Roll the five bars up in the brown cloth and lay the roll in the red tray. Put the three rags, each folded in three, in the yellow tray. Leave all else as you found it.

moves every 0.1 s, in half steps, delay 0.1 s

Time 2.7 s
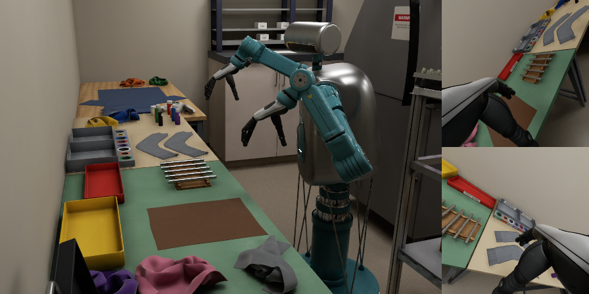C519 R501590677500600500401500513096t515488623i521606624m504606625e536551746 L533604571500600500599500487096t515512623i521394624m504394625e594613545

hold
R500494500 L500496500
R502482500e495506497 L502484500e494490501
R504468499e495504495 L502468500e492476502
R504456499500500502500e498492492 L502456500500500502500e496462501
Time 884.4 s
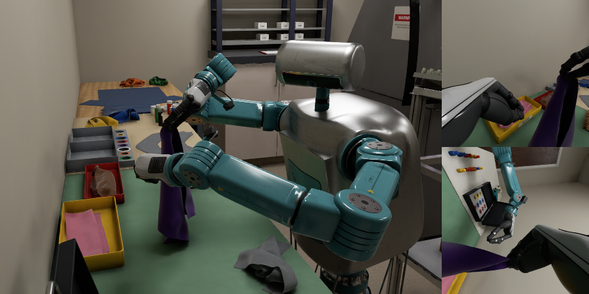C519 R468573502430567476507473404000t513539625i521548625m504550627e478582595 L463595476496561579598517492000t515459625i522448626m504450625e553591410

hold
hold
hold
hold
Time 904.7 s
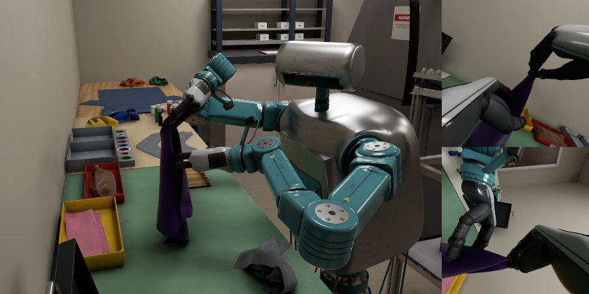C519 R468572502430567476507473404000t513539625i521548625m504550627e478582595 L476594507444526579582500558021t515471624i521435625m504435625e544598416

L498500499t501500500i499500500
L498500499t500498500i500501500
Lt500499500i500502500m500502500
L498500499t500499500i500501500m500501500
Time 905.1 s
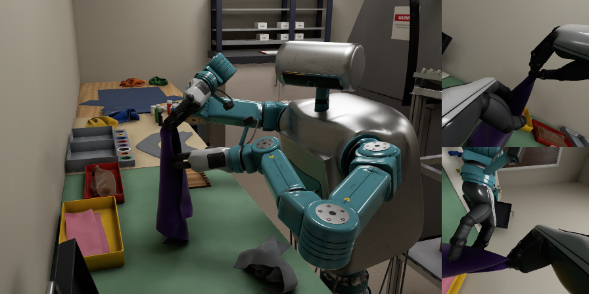C519 R468572502430567476507473404000t513539625i521548625m504550627e478582595 L476594506444526579582500558019t515470624i521436625m504436625e544598416

L498500499t500499500i500501500m500501500
L498500499t500496500i500504500m500504500
L498500499m500505500
L498500499t500496500i500505500m500505500
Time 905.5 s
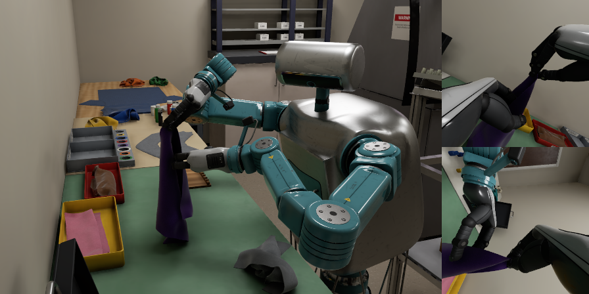C519 R468572502430567476507473404000t513539625i521548625m504550627e478582595 L476594506444526579582500558015t516468624i521438625m504438625e544598416

L498500499t500497500i500504500m500504500
L497500497t500499500i500501500m500501500
Lt500498500i500501500m500501500
L498500499t499497500i500505500m500505500
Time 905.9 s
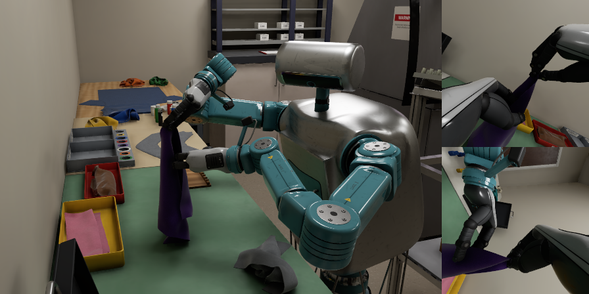C519 R468572502430567476507473404000t513539625i521548625m504550627e478582595 L475594505444526579582500558006t516464624i521443625m504443625e544598416

Lt499496500i500505500
Lt500496500i500506500m500505500
Lt500496500i500506499m500505500
Lt500495500i500506499m500506500
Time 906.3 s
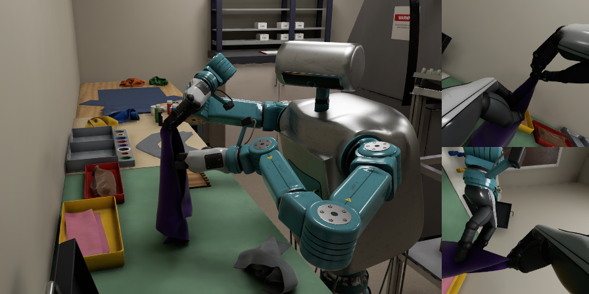C519 R468572502430567476507473404000t513539625i521548625m504550627e478582595 L475594505444526579582500558000t515461625i521447626m504447626e545598416

Lt500493499i500506498
Lt500494498m500502498
Lt500493498m500502498
hold
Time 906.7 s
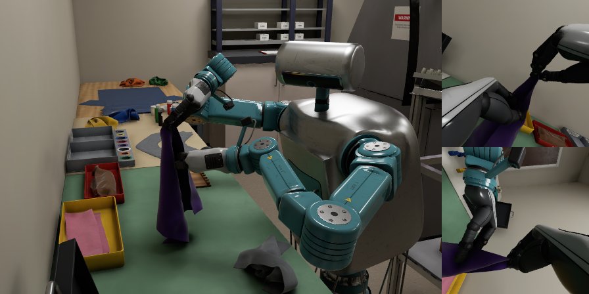C519 R468572502430567476507473404000t513539625i521548625m504550627e478582595 L475594505444526579582500558000t515461626i522448626m504450627e544598416

hold
hold
hold
hold
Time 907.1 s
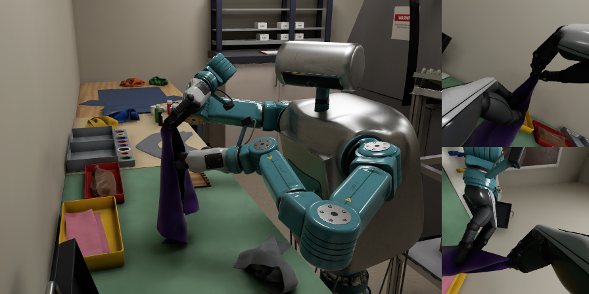C519 R468572502430567476507473404000t513539625i521548625m504550627e478582595 L475594505444526579582500558000t515461625i522448626m504450626e544598416

hold
hold
hold
hold
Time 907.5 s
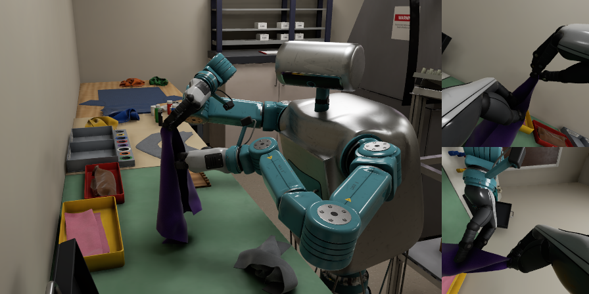C519 R468572502430567476507473404000t513539625i521548625m504550627e478582595 L475594505444526579582500558000t515461625i522448626m504450626e544598416

hold
hold
hold
hold
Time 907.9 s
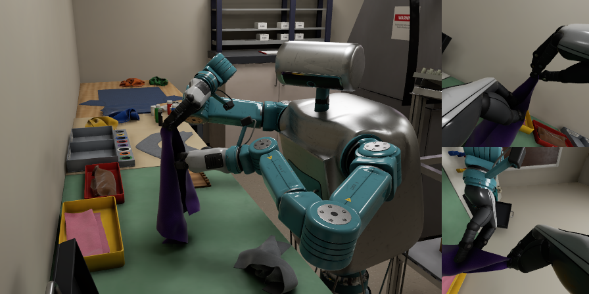C519 R468572502430567476507473404000t513539625i521548625m504550627e478582595 L475594505444526579582500558000t515461625i522448626m504450626e544598416

hold
hold
hold
hold
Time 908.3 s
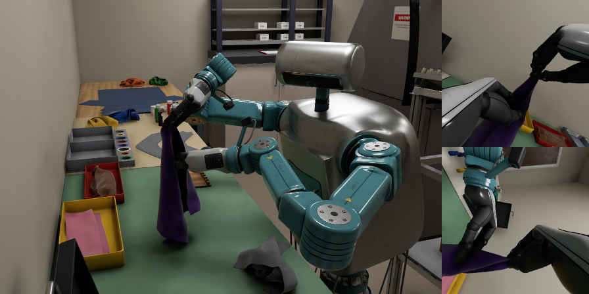C519 R468572502430567476507473404000t513539625i521548625m504550627e478582595 L475594505444526579582500558000t515461625i522448626m504450626e544598416

hold
hold
hold
hold
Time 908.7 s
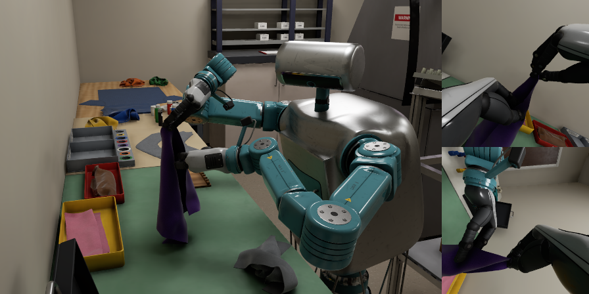C519 R468572502430567476507473404000t513539625i521548625m504550627e478582595 L475594505444526579582500558000t515461625i522448626m504450626e544598416

hold
L500502500
L501506498
L501512498
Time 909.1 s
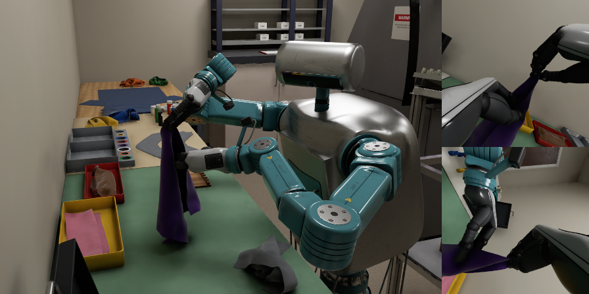C519 R468572502430567476507473404000t513539625i521548625m504550627e478582595 L475594505444526579582500558000t515461625i522448626m504450626e544599416

L503516497
L503522497
L505526497
L505530497
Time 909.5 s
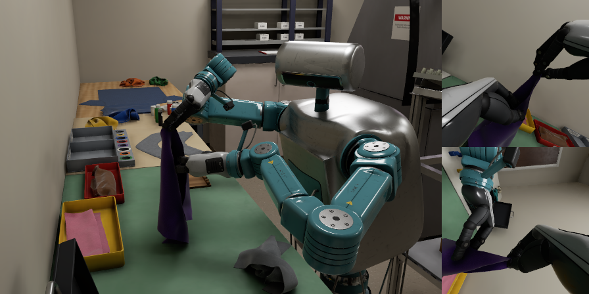C519 R468573502430567476507473404000t513539625i521548625m504550627e478582595 L475597504444526579582500558000t516461625i522447626m504450626e546601415

L505530497
L505532497
L505534497
L505532497500500500500
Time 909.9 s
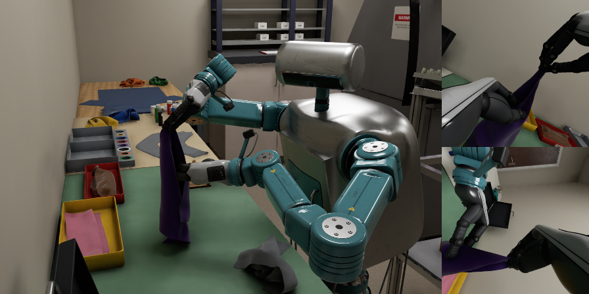C519 R468573502430567476507473404000t513539625i521548625m504550627e478583595 L476602503444526579582500558000t519460625i523446627m504451626e548604414

L505532497e515530501
L505532495e516530500
L505532495e514522499
L503522497
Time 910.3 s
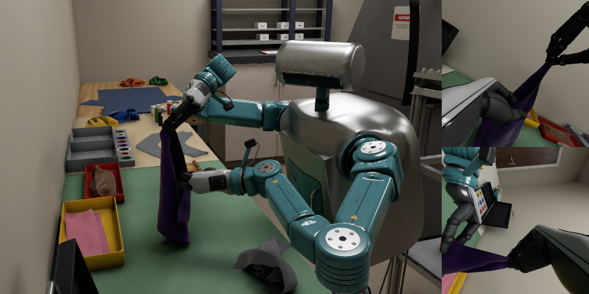C519 R468573502429567476507473404000t513539625i521548625m504550627e478583595 L477607503444525579582500558000t519461625i523446627m504450626e551610414

hold
hold
hold
hold
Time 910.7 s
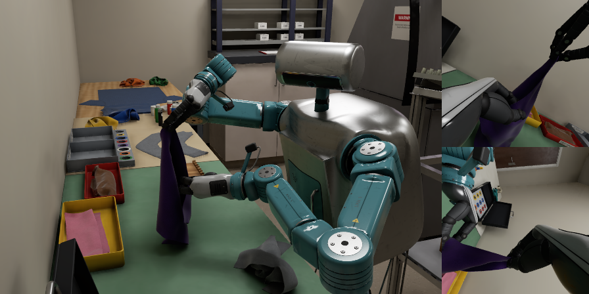C519 R468573502430567476507473404000t513539625i521548625m504550627e478583595 L477609502444525579582500558000t519461625i523446627m504451625e552611414

hold
hold
hold
hold
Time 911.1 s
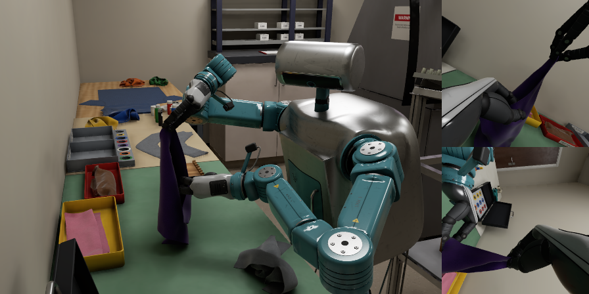C519 R468573502430567476507473404000t513539625i521548625m504550627e478583595 L477609502444525579582500558000t519461625i523446627m504451625e552611414

hold
hold
hold
hold
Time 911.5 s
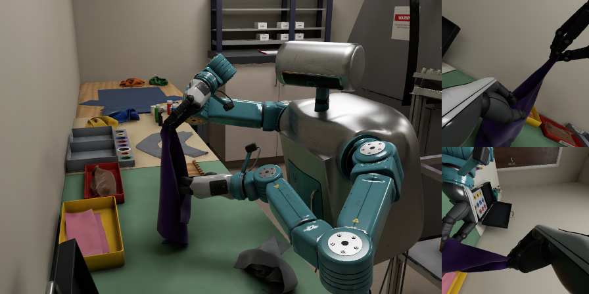C519 R468573502430567476507473404000t513539625i521548625m504550627e478583595 L477609502444525579582500558000t519461625i523446627m504451625e552611414

hold
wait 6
Lt497495498
L502506501t497496498i498505498m500499499
Lt496502499i499498499m500492500
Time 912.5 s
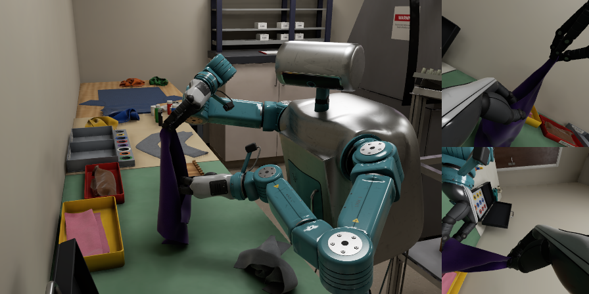C519 R468573502430567476507473404000t513539625i521548625m504550627e478583595 L477609502444525579582500558000t519461625i523446627m504451625e552611414

L503504503t496499499i499501498m500495500
L503502503t496505499i499495498m500491500
L502498501t499502500i500497500m500497500
L502498501t500507500i500493500m500493500
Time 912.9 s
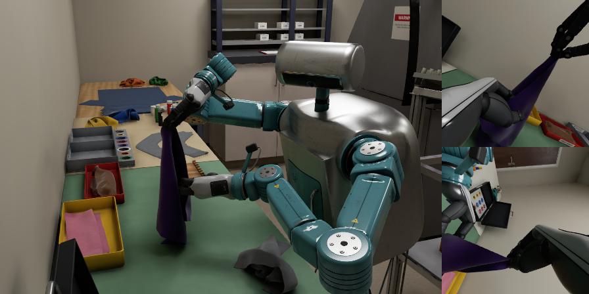C519 R468572502429567476507472404000t513539625i520548625m504549627e478582595 L478610503444526579582500558001t515461624i521445625m504445625e552611414

L502498500
L505498495i500497500m500497500
L506498490
L507500488
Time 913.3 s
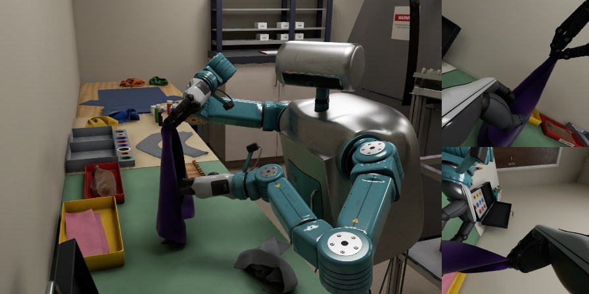C519 R468572502429567476507473404000t513539625i520548625m504549627e478582595 L478609502444526579582500558014t515468624i521439625m504438625e552611414

L507500486
hold
hold
hold
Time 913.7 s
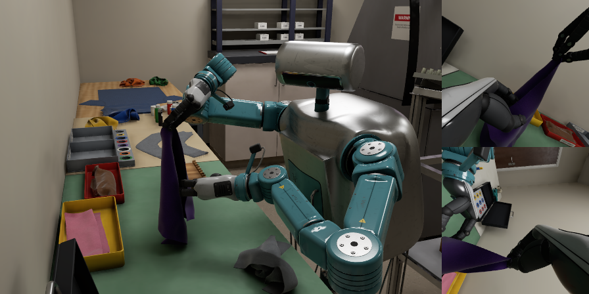C519 R468572502430567476507473404000t513539625i520548625m504549627e478582595 L480609500444526579582500558014t515468624i521439625m504438625e555610412

hold
hold
hold
hold
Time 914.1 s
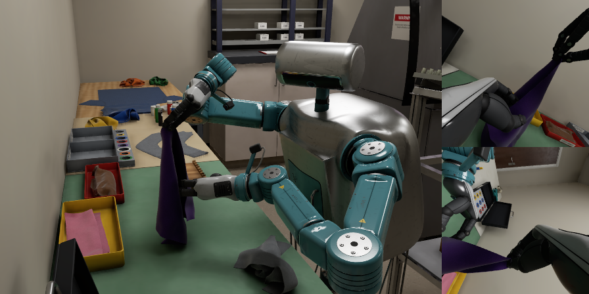C519 R468572502430567476507473404000t513539625i520548625m504549627e478582595 L480609500444526579582500558014t515468624i521439625m504438625e555610412

hold
hold
hold
hold
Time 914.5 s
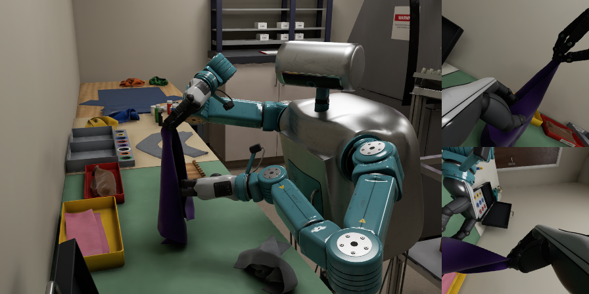C519 R468572502430567476507473404000t513539625i520548625m504549627e478582595 L480609500444526579582500558014t515468624i521439625m504438625e555610412

hold
hold
hold
hold
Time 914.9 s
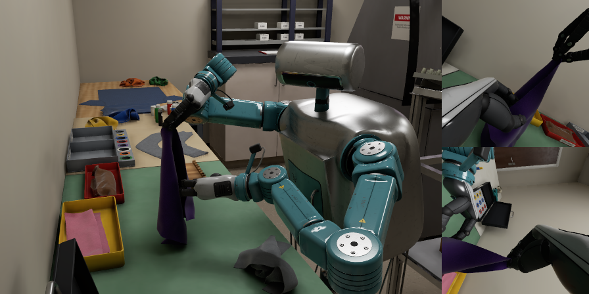C519 R468572502430567476507473404000t513539625i520548625m504549627e478582595 L480609500444526579582500558014t515468624i521439625m504438625e555610412

hold
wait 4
Li500499500
L498502499t500497500i500501500
Lt500498500m500502500
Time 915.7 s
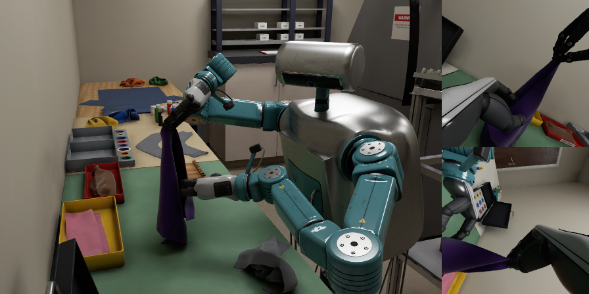C519 R468572502430567476507473404000t513539625i520548625m504549627e478582595 L480609500444526579582500558015t515468624i521438625m504438625e555610412

L498500499t500498500m500501500
L498500499t500498500i500501500
L496500499t500497500i500504500m500504500
Li500501500m500501500
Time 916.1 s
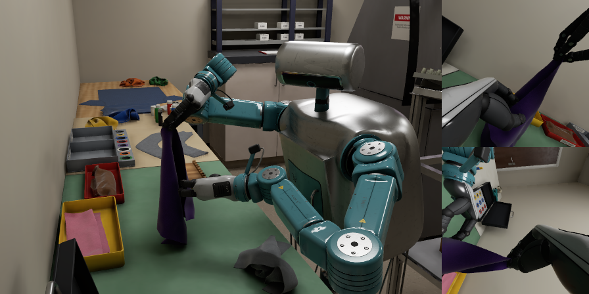C519 R468572502430567476507473404000t513539625i520548625m504549627e478582595 L479609500444526579582500558011t515466624i521440625m504440625e555610412

L498500500t500499500i500501500m500501500
L498500500t500499500i500501500
L496500499t500498500m500501500
hold
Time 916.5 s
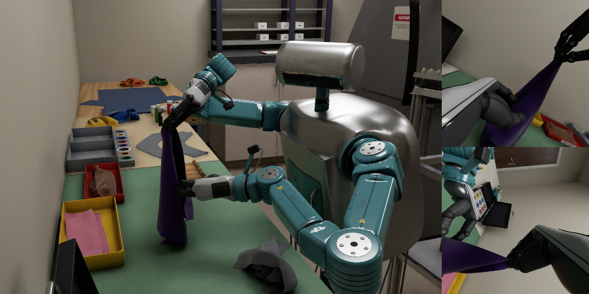C519 R468572502430567476507473404000t513539625i520548625m504549627e478582595 L478610500444526579582500558007t515464624i521441625m504441625e555610412

L498500499i500501500
Li500502500m500501500
Lt500499500m500501500
Lm500502500
Lt500498500
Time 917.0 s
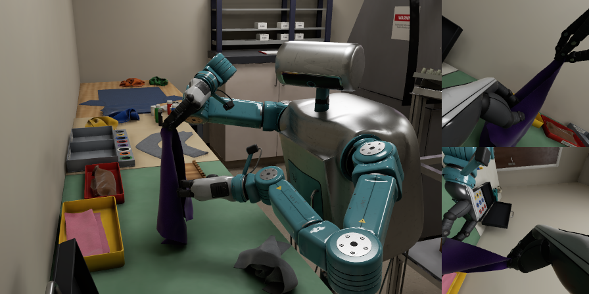C519 R468572502430567476507473404000t513539625i520548625m504549627e478582595 L478610499444526579582500558003t515462624i521444625m504443625e555610412

Li500501500
Lm500501500
Lt500498499i500502499m500501500
Lm500502500
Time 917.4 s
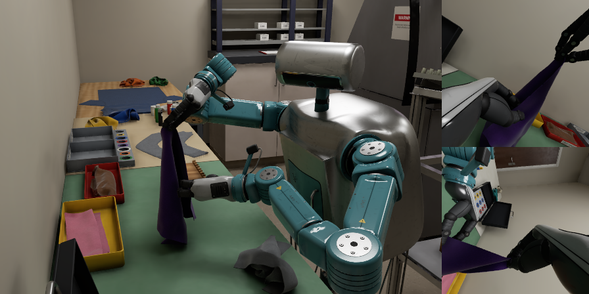C519 R468572502430567476507473404000t513539625i520548625m504549627e478582595 L478610499444526579582500558001t516460624i521445625m504444625e555610412

hold
hold
hold
hold
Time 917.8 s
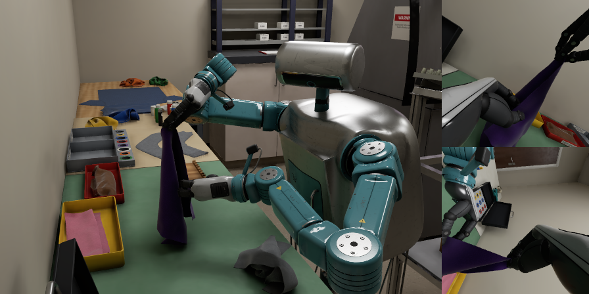C519 R468572502430567476507473404000t513539625i520548625m504549627e478582595 L478610499444526579582500558001t516461624i521445625m504445625e555610412

hold
hold
hold
hold
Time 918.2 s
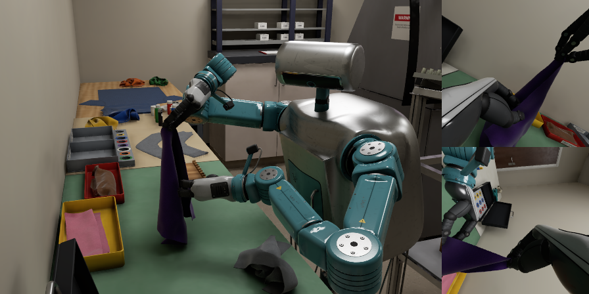C519 R468572502430567476507473404000t513539625i520548625m504549627e478582595 L478610499444526579582500558001t516461624i521445625m504445625e555610412

R500498502 L500502498
R499496504 L497502495498502499500
R498492507 L496504491495504497500
R496490507 L495506489495506497500
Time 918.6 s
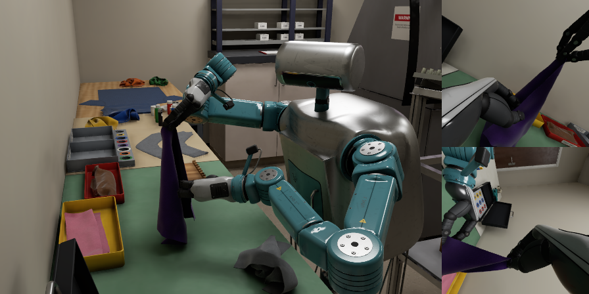C519 R468572503430567476507473404000t513539625i520548625m504549627e478582595 L478610499445526579582500557001t516461624i521445625m504445625e556610412

R494490510 L495508487495508497500
R496490509 L495506487495508497500
R496488509 L497506486495506497500
R494488510 L497508486495506497500
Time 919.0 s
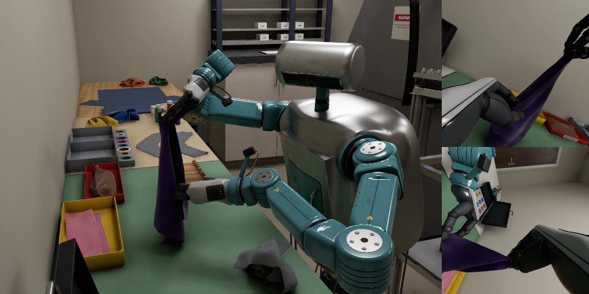C519 R467570504430567476507473404000t513539625i520548625m504550627e479581597 L477611496449530581585500553000t516460624i521445625m504446625e559607410

R494488510 L495508487495506495500
R496490509 L495506487493506496500
R496490509 L495506487493508498500
R496488509 L495508487495508497500
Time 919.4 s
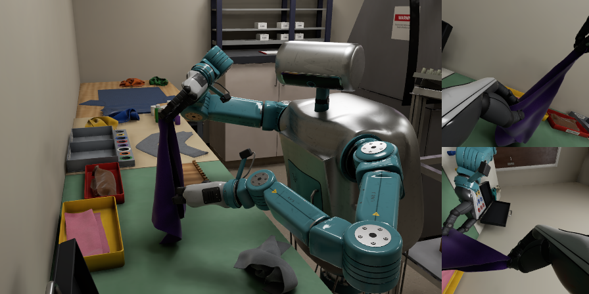C519 R466568506430567476507473404000t513539625i520548625m504550627e479580598 L476613494454535581587500549000t516460624i521445625m504446625e561604408

R496490509 L495508487495506497500
R496490509 L495506489495506497500
R496490509 L495506489495506497500
R498492507 L498504490
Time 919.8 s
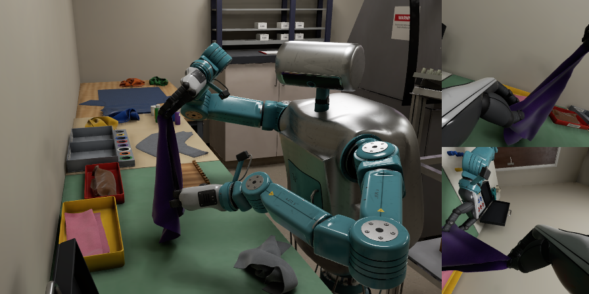C519 R466566508430567476507473404000t513539625i520548625m504550627e479580599 L475614491459539582590500544000t516460624i521445625m504446625e563601407

hold
hold
hold
hold
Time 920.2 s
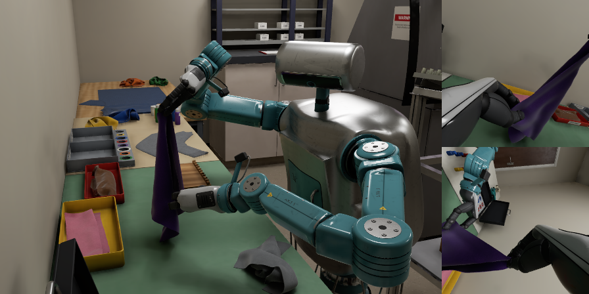C519 R465565509429567476507473404000t513539625i520548625m504550627e479579600 L475615490461540583590500543000t516460624i521445625m504446625e564600407

hold
hold
hold
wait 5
L501506498e502494500
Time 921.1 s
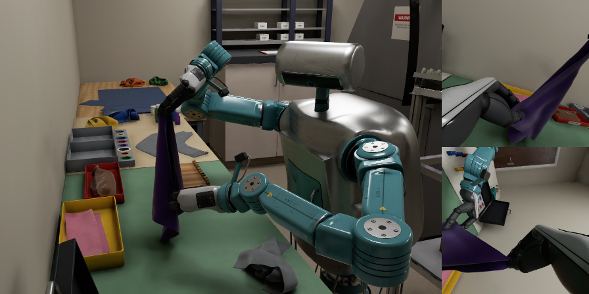C519 R465565509430567476507473404000t513539625i520548625m504550627e479579600 L475615490461540583590500543000t516460624i521445625m504446625e564601407

L501512498
L503514495
L503512495
L501508498
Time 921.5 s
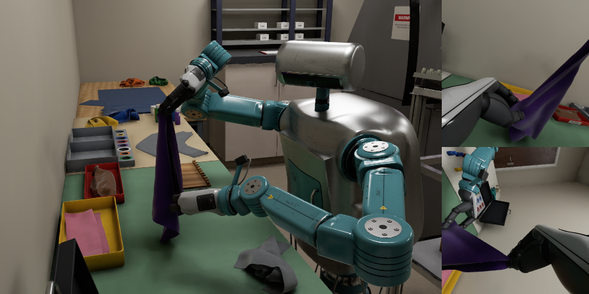C519 R465565509430567476507473404000t513539625i520548625m504550627e479579600 L475617489461540583590500543000t516460624i521445625m504446625e564600406

hold
hold
hold
hold
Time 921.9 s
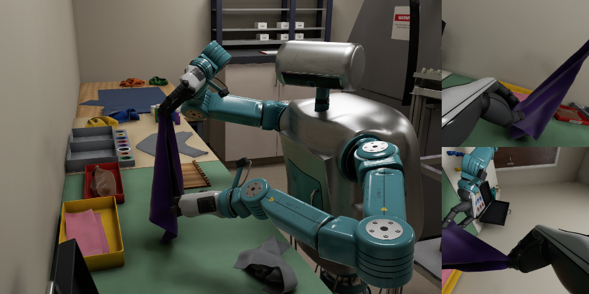C519 R465565509430567476507473404000t513539625i520548625m504550627e479579600 L475618489461540583590500543000t516460624i521445625m504446625e565601406

hold
hold
hold
Lt499496499i499503499
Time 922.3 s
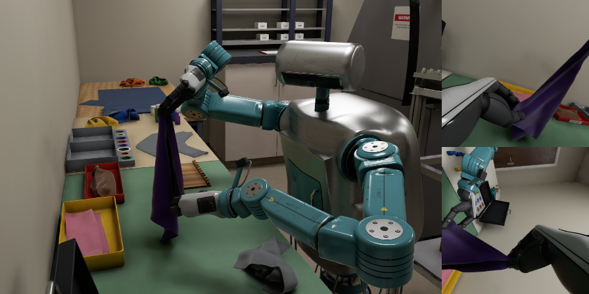C519 R465565509430567476507473404000t513539625i520548625m504550627e479579600 L475618489461540583590500543000t516460624i521445625m504446625e565601406

Lt500490497i499507498m500503498
Lt500484494i499511496m500505497
Lt501481492i499513495m500506497
hold
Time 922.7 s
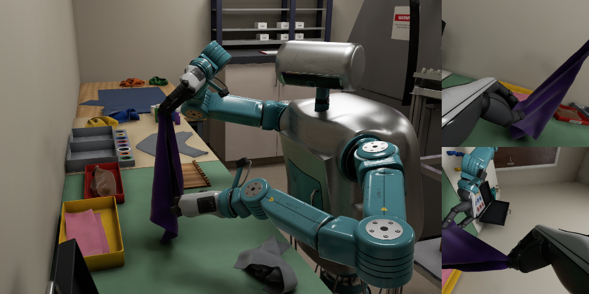C519 R465565509429567476507473404000t513539625i520548625m504550627e479579600 L475618489461540583590500543000t516460624i521445625m504446624e565601406

hold
hold
hold
hold
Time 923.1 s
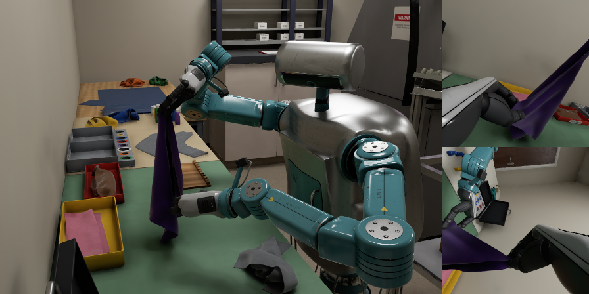C519 R465565509429567476507473404000t513539625i520548625m504550627e479579600 L475618489461540583590500543000t516459624i521445625m504447624e565601406

hold
hold
hold
hold
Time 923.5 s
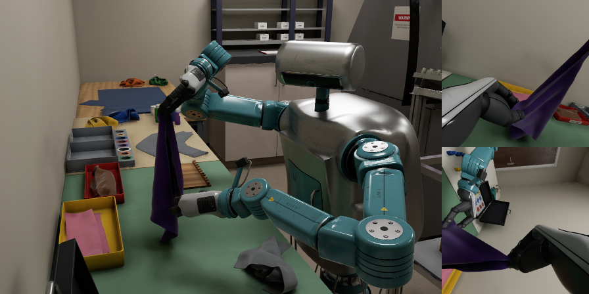C519 R465565509429567476507473404000t513539625i520548625m504550627e479579600 L475618489461540583590500543000t516459624i521445625m504447624e565601406

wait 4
R499498502500502498500 L500498498498500500500
R498498507497504497500 L499496496494500499500
R495498514492510494500 L499490494489500498500
R493500520489514488500 L499484494484500500500
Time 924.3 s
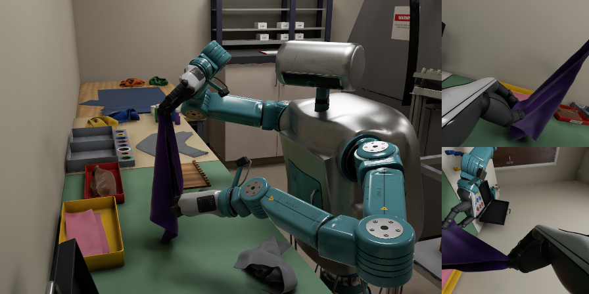C519 R465565510430567476505472404000t513539625i520548625m504550627e479579600 L475617489461542582590501543000t516459624i521445625m504447624e565600406

R491500523488518484500 L499480494480500501500
R490500525488520482500 L498478492477500499500
R488500528486520483500 L498476492477500499500
R487500530486520483500 L496474493477500499500
